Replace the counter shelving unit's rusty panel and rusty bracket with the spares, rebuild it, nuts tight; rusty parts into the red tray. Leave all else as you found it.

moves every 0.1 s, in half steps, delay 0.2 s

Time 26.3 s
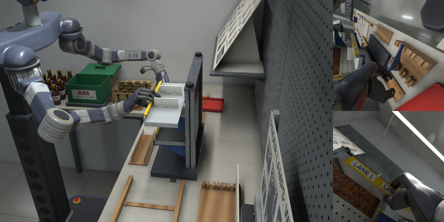C531 R482658534597520483521402504002t515537624i522554625m505554625r487552621l473559609e398645474 L490711643556583504519482597024t515472624i524434625m506434625r490460566l478461559e397673693

L456504465480500499500
L473502478488500499500
hold
L496500498
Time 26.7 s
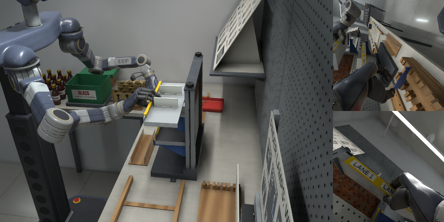C531 R482658534597520483521402503002t515537624i522554625m505554625r487552621l473559609e398645474 L479712633557582490518499598024t515472624i524434625m506434625r490460566l478461559e386681689

hold
hold
hold
hold
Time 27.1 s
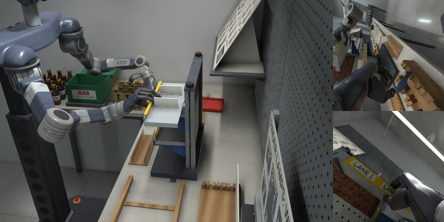C531 R482658534597520483521402503002t515537624i522554625m505554625r487552621l473559609e398646474 L478712632557582489519500598024t515472624i524434625m506434625r490460566l478461559e386681688

L498500502
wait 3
L500514500502500500500
L504530498
L506538498502502500500
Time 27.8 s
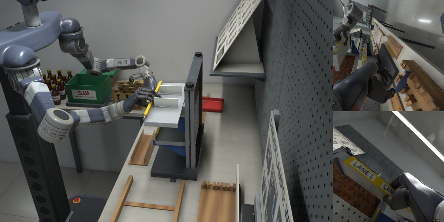C531 R482658534597520483521402503002t515537624i522554625m505554625r487552621l473559609e398646474 L478713632557582489519500598024t515472624i524434625m506434625r490460566l478461559e386681688

L504540498
L502538498
L500530500
L498516500
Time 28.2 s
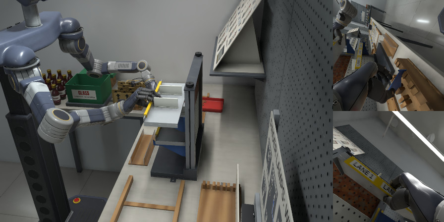C531 R482658534597520483521402503002t515537624i522554625m505554625r487552621l473559609e398646474 L480722632556582490519499598024t515472624i524434625m506434625r490460566l478461559e387684685

Ri498478489r502494497l500497499
hold
Lt500497500i500503500m500504500
Rr500496498 Lt500496500i500504500
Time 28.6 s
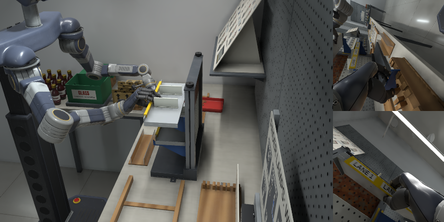C531 R482658534597520483521402503002t515537624i521555625m505554625r488552621l473558608e398645474 L480725632556582490519499598024t515472624i524434625m506434625r490460566l478461559e387684685

Li500504500m500505500
Lt500497500i500504500m500505500
Lt500497500i500504500m500505500
Lt500497500i500504500m500505500
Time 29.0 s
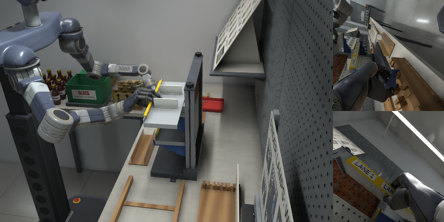C531 R482658534597520483521402503002t515537624i520555625m505554625r488552621l473557608e398646474 L480725632556582490519499598016t515469624i524438625m506439625r490460566l478461559e387684685

Lt500497500i500505500m500505500
Lt500497500i500505500m500505500
Lt499497500i500505500m500505500
Lt499497500i500505500m500504500
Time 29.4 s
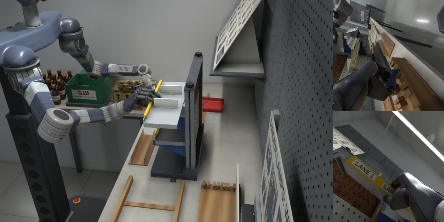C531 R482658534597520483521402503002t515537624i520555625m505554625r488552621l473557608e398646474 L480725632556582490519499598006t516465624i524443625m506445625r490460566l478461559e387684685

Lt500496501i500504500m500500499
Lt500499500i499501499m500501499
Lt502483493i497509496m499510495r500500499l500500499
Lt505467482i495517491m498518490r500500497l500500497
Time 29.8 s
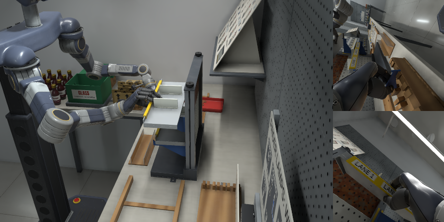C531 R482658534597520483521402503002t515537624i520555625m505554625r488552621l473557608e398646474 L480725632556582490519499598001t515463625i525447626m506447625r490460566l478461559e387684685

Lt507457471i494524487m498523485l501500497
Lt507458472r500500497
Lm497523485r500500497l501499498
Lt507459473l500500498
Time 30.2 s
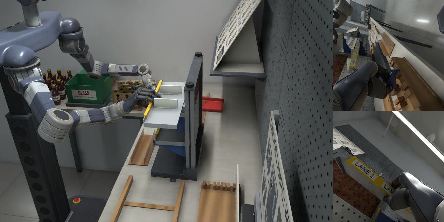C531 R482658534597520483521402503002t515537624i520555625m505554625r488552621l473557608e398646474 L480725632556582490519499598000t515460623i524448625m506448625r490460563l479460557e387684685

Lr500500497l500500498
L498496502l500500498
L498482502r500499497l500499498e507488513
L498462500
L498444500
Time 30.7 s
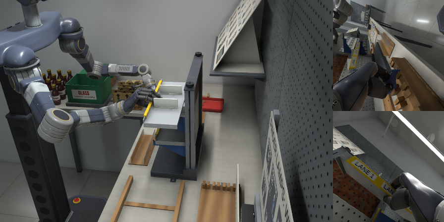C531 R482658534597520483521402503002t515537624i520555625m505554625r488552621l473557608e398646474 L480724632556582490520499598000t515460623i523448625m506448625r490460559l479460553e387683686

L498434500r499499498l500499498
L500430498500500500500
L505426492500502500500
L513418487500506500500e547460521
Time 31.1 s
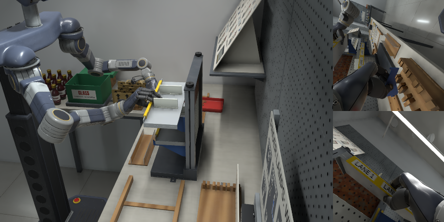C531 R482658534597520483521402503002t515537624i520555625m505554625r488552621l473557608e398646474 L480712632556582490519499598000t515459623i523448625m506449625r490458557l478459551e390679689

L519410479498510500500t506459473r500499499e561450522
L524406476498512498500e567446514
L524404474498512498500e568446507
L526406470498512500500e570444499
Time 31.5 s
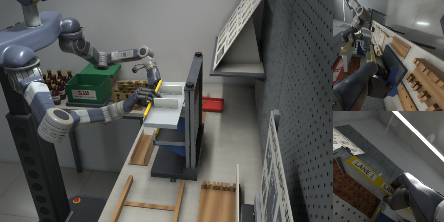C531 R482658534597520483521402503002t515537624i520555625m505554625r488552621l473557608e398646474 L484694628555582486525499597000t515459623i523448625m506449625r490458556l478458551e402669694

L528412464500510500500e573444491
Rt503545472m499489495r501497499l502498500 L531428450500508498500e571450481
L532448438498506498500e566460472
L533468432498504498500
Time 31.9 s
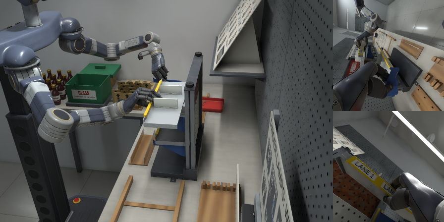C531 R482658534597520483521402504002t515537624i520555625m505554625r488552621l473557608e398646474 L491674621554582482533500594000t515459623i523448625m506449625r490457555l478458551e417657692

L533482432500502498500
L524492443
L515496459
L505498478
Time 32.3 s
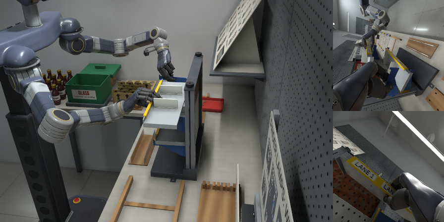C531 R482658534597520483521402503002t515537624i520555625m503554625r488552621l473557609e398646474 L498668606554582480536500593000t515459623i523448625m506449625r490457555l478458551e429652684

Rm502490495r500497499l500498499
hold
hold
L500498502496502500500
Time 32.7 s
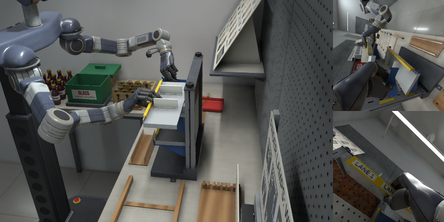C531 R482658534597520483521402503002t515537624i520555625m504554625r488552621l473557608e398646474 L500668602554582480536500593000t515459623i523448625m506449625r490457555l478458551e430652682

L504498500494506500500
L508500501492510499500
L508500501492512501500
L506500500492510501500
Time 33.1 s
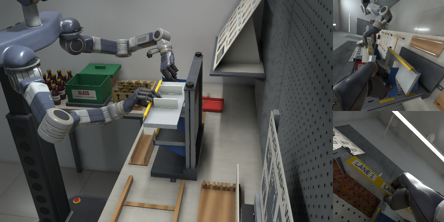C531 R482658534597520483521402503002t515537624i520555625m504554625r488552621l473557608e398645474 L501668602553581475539503592000t515459623i523448625m506449625r490457555l478458551e431653681

L504498500494508500500
L504498500
L504496500t505460474r500499500
L502496502
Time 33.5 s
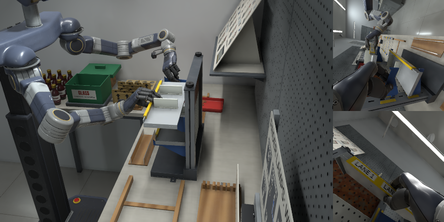C531 R482658534597520483521402503002t515537624i520555625m504554625r488552621l473557608e398646474 L503669602551580468545508589000t515459623i523448625m506449625r490457555l478458551e432654679

L500498504e504492500
L500498504
L500498504
hold
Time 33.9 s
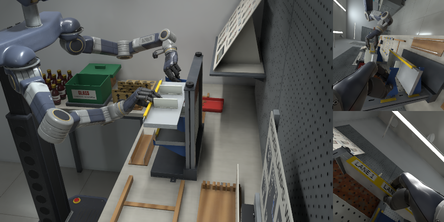C531 R482658534597520483521402503002t515537624i520555625m504554625r488552621l473557608e398646474 L504669602551580468545508589000t515459623i523448625m506449625r490457556l478458551e432653679

L498498504502500500500
L498498504504500498500
L498498502506500496500
L498498502508500497500
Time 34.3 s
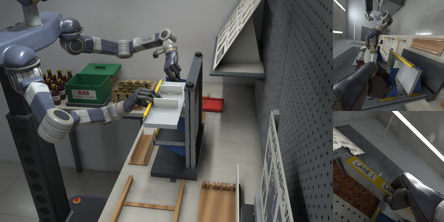C531 R482658534597520483521402503002t515537624i520555625m504554625r488552621l473557608e398646474 L505669603551580468545507589000t515459623i523448625m506448625r490457556l478458551e432652679

L496498500508498497500
L494496494504492498500
L495496488498484500500
L495498484494482502500
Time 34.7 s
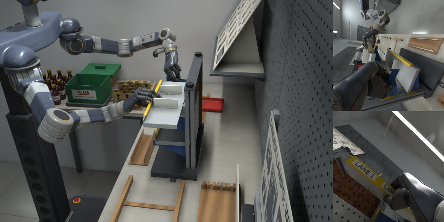C531 R482658534597520483521402503002t515537624i520555625m504554625r488552621l473557608e398646474 L505669603553581473544501590000t515460623i523448625m506449625r490457556l478458551e433651680

L495498484494482502500
L499498486496486500500
L501498490496490500500
L500498494498494500500
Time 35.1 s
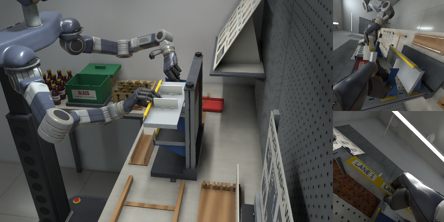C531 R482658534597520483521402503002t515537624i520555625m504554625r488552621l473557608e398646474 L504669599555580477532505595000t515459623i523448625m506449625r490457556l478458551e431653680

L502498498
L500500500
L498502500
L496504500e502496500
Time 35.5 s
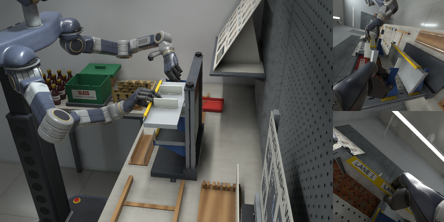C531 R482658534597520483521402503002t515537624i520555625m504554625r488552621l473557608e398646474 L506669598556580479529506596000t515459623i523448625m506449625r490457556l478458551e432653680

L496506500
L496506502
L496506500
Li494522488m497524484
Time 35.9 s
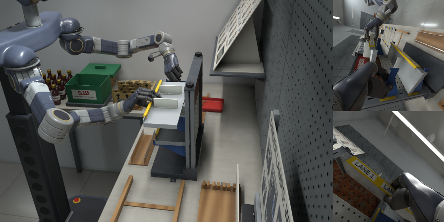C531 R482658534597520483521402503002t515537624i520555625m504554625r488552621l473557608e398646474 L505670598556580479529506596000t515459623i523448625m506449625r490457556l478458551e431654680

hold
hold
Lt502477490i497511495m499513493
Lt500499500i499500500m499500500
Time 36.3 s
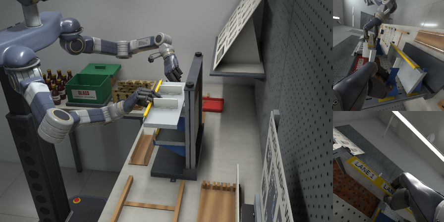C531 R482658534597520483521402503002t515537624i520555625m504554625r488552621l473557608e398646474 L505671598556580479529506596000t515460623i524448625m506449625r490457556l478458551e431654680

Lt500501500i499498500m501499500
Lt500502500i500497500m504497500
Lt500503499i500497499m502497499
Lt500507500i500492500m501490500r500501502l500501501
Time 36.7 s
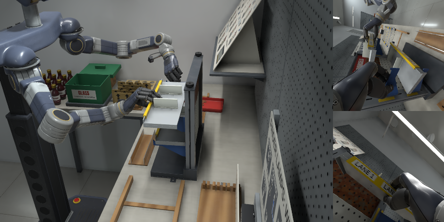C531 R482658534597520483521402503002t515537624i520555625m504554625r488552621l473557608e398646474 L505671598556580478529506596001t515462624i524446625m505447626r490457556l478458551e431654680

Lt500510500i500490500m500489500r500504504l501502505
Lt500507501r500501505l500501504
Lr500501503l501502504
Lr500499504l500501504
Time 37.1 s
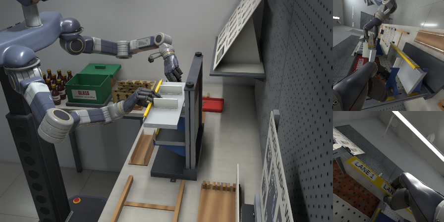C531 R482658534597520483521402503002t515537624i520555625m504554625r488552621l473557608e398646474 L505671598556580479529506596018t515470624i524437625m506437625r490460559l478460554e431654680

L494490502l501501504
L486476503r500499503
R500498506498498500500 L479462509500498502500t500508500i500491500m500492500r500500502
R503502514496498500500 L475454518500494506500t500509500i500490500m500490500
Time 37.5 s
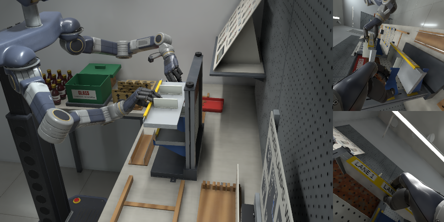C531 R482658534597520483521402503002t515537624i520555625m504554625r488552621l473557608e398646474 L505670598556580479529506596022t515472624i524435625m506435625r490459563l479461558e431653681

R508504531496498498500m500489494r500498500l500498499e527506522 L480456535499488512500t500508500r500501501
R511502553e540514537 L491468551501482520500r500501501e493468522
R512498567e545520547 L496480560500478524500e493468520
R511496571m501490495r500497499l500498500e545522551 L500484562500476526500e493472518
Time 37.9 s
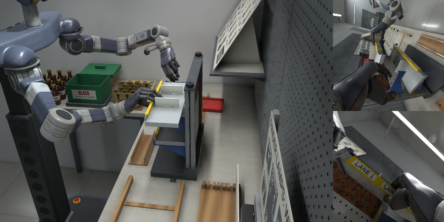C531 R484659538597519484520402506002t515537624i520555625m503554625r488552622l472557608e403647478 L501661604552584482522508597040t515481624i524425625m506425625r490459565l479461559e430648685

R510498567e539522551 L498482560500476524500
R508498559e533518548 L496482556501476522500
R509500545e527512542 L497484548501480520500
R512506533500500500500i500477489m502491496r501496499l501497499 L498488534501486514500
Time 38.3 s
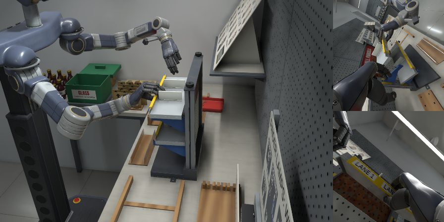C531 R487659554597519484520402506002t514537624i519555625m502553625r487552622l472556608e412652489 L501658618537592490502510600042t515482624i524425625m506425625r490460566l479461559e427642690

R511512519 L497492518501492508500
R503516508 L498496506
R498516502
R496516498
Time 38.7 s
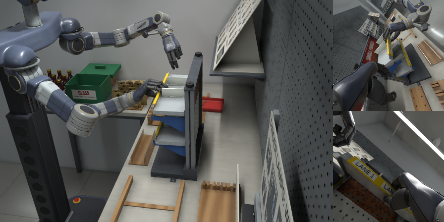C531 R490662560597520484521402506002t515537624i520555625m503554625r488552622l472556608e414654495 L500656625529595494492509599042t515482624i524425625m506425625r490460566l479461559e427640691

R498516498
R498516498
R496510498
hold
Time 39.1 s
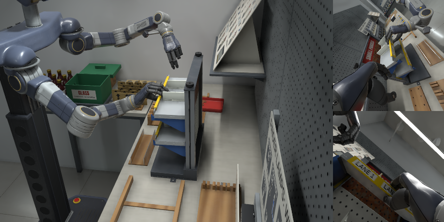C531 R490666560597520484521402506002t515537624i520555625m503554625r488552622l472555608e414656496 L500656625529595494492509599042t515482624i524425625m506425625r490460566l479461559e427640691

hold
hold
hold
R498498498
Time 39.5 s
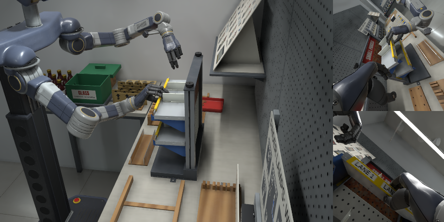C531 R490667560597520484521402506002t514537624i520555625m503554625r488552622l472556608e414657496 L500656625529595494492509599042t515482624i524425625m506425625r490460566l479461559e427640691

R498498496 L498498496
hold
hold
L496498498
hold
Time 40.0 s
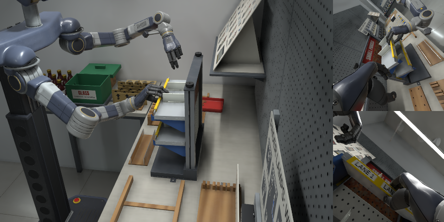C531 R490667560597520484521402506002t514537624i520555625m503554625r488552622l472556608e414656495 L500656625529595494492509599042t515482624i524425625m506425625r490460566l479461559e427640690

R498500498t500525489i500488495m501495497r500497499l501499500
Rt500501500i500499500m500499500r500499500l500500501
Rt500499500i500501500m500501500r500502500l500501500
Rt500498500i500503500m500503500r500503500l500502500
Rt500498499i500504500m500504500r500504500l499505500
Rt500494500i500508500m500510500r500512500l500505500
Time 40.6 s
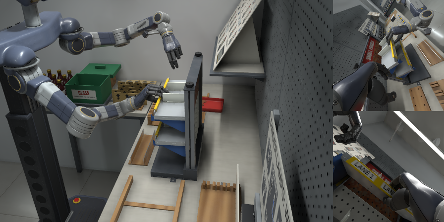C531 R490667560597519484521402506007t515534625i520557625m503555625r487553622l472557609e414657496 L500656625529595494492509599042t515482624i524425625m506425625r490460566l479461559e427640690

Rt500487500i500516500m500516500r501515500l500514500
Ri501512500m501513500r501511499
Rr500509499l500510500
hold
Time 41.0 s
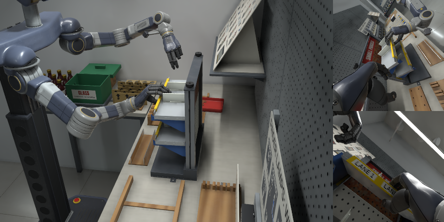C531 R491667560597519484521402506032t515523624i520571625m503570625r488568622l472570609e414657496 L500656624529595494492509599042t515482624i524425625m506425625r490460566l479461559e427640690

Rl501502500
hold
R492496499t500497500i500503500m500503500r500503500l500504500
R482490501
R464490504e498496496
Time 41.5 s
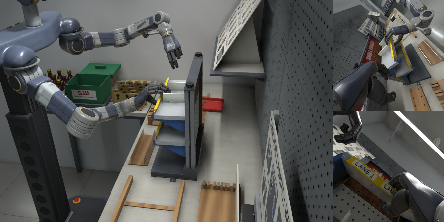C531 R490667560597519484521402506037t515521624i521573625m504573625r488573621l473575609e414657496 L500656625529595494492509599042t515482624i524425625m506425625r490460566l479461559e427640690

R443492506e496500496
R434492502502500506500e489502483
R437490486503498518500e478496466
R452488469504496526500e471480450
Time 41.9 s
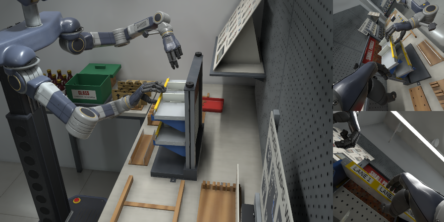C531 R481665561597520484521402506042t515518624i521575625m503575625r488576621l472578609e412657494 L500656625529595494492509599042t515482624i524425625m506425625r490460566l479461559e427640690

R467486458506496532500
R475488452506496536500
R479486453506494536500
R479486453506494536500e450448441
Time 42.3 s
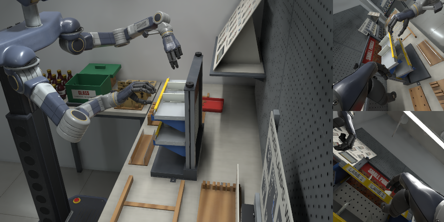C531 R472664555590541488542409503042t515518624i521575625m503575625r488576621l472578609e404651481 L500656624529595494492509599042t515482624i524425625m506425625r490460566l479461559e427640690

R479486453506494536500e447440446
R479486453506494536500e441436450
R479488453506496536500e441430456
R479488455506498536500e442422462 L492498497500502502500
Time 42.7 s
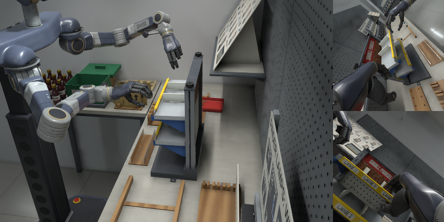C531 R467662544576565494565424502042t515518624i521575625m503575625r488576621l472578609e392639469 L500656624529595494492509599042t515482624i524425625m506425625r490460566l479461559e427640690

R479488458508500537500e446422474 L484498493502508504500e504496496
R480488463508504537500e455420483 L475496484504516504500
R480486467508508537500 L461496477505524508500
R482486471506512534500e480446499 L454496471507530511500
